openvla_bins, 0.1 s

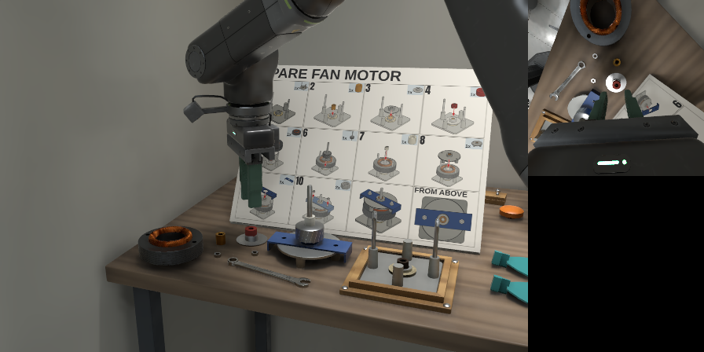R -21 32 907, 2 95 30, -31 -28 91, 31. Base. Camera 383, -2 -95 -30

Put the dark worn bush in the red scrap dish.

134 118 120 128 128 128 65 128 128 128
